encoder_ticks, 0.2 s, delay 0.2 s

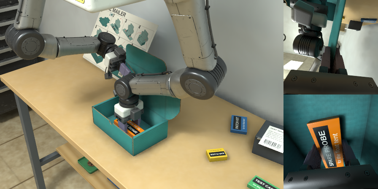R joints 22 9 -107 81 20 -68 9, 139 28 17, 0 0 -100, 100 1 0, 48. L joints -26 5 2 103 76 -88 77, 210 114 180, -2 -94 -34, 100 -2 0, 8. Torso joints 691. Base. Camera -448 -766 773, 53 66 -53, 77 -63 0
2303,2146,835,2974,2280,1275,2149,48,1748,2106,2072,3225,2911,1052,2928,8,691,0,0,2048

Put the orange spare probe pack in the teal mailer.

2303,2147,835,2976,2279,1275,2151,62,1747,2106,2072,3225,2909,1053,2928,5,691,0,0,2048
